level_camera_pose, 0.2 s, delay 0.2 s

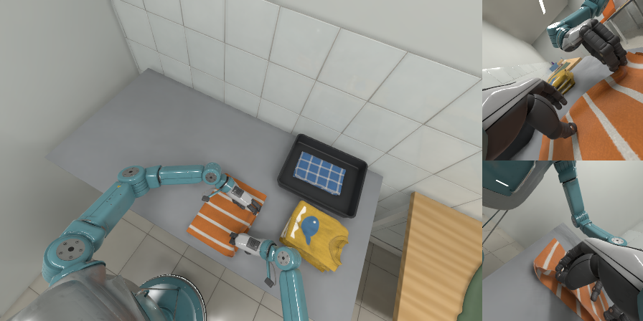R 47 879 118, -30 94 16, -83 -34 44, 0, tips 14 45 121, 21 57 124, 4 53 123. L 96 880 250, 38 91 -20, -80 42 42, 42, tips 15 -18 124, 21 -75 125, 4 -75 125. Base. Camera 1692, 6 88 47, 100 -7 0
R512720280470594516417466544000t500500500i500500500m500500500 L524720312538591480420542542042t500500500i500500500m500500500 B500500500

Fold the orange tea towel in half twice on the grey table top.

R513720279464592518419460543001t502509496i499491496 L524718314533593482418537543042
